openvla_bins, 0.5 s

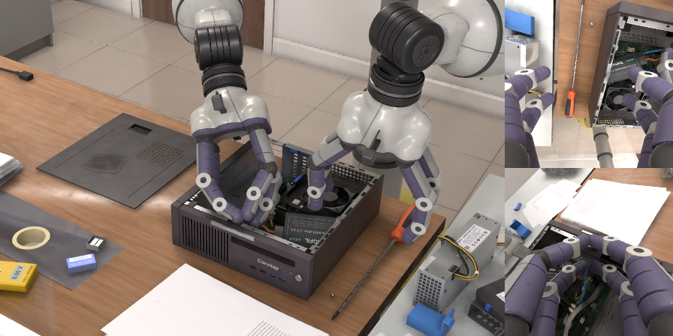R -13 81 1395, 16 94 -31, -97 20 12, 0, tips 29 -9 235, 29 10 236, -29 13 236, -29 -13 237. L 203 68 1366, -8 78 62, -91 -31 27, 146, tips 30 86 235, 29 -86 234, -29 -86 235, -29 86 234. Camera 930, 2 -84 -55

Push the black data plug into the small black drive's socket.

129 128 126 128 128 128 0 128 128 128 128 128 128 128 128 128 128 128 128 128 128 128 128 128 128 184 128 128 128 128 128 128 128 128 128 128 128 128
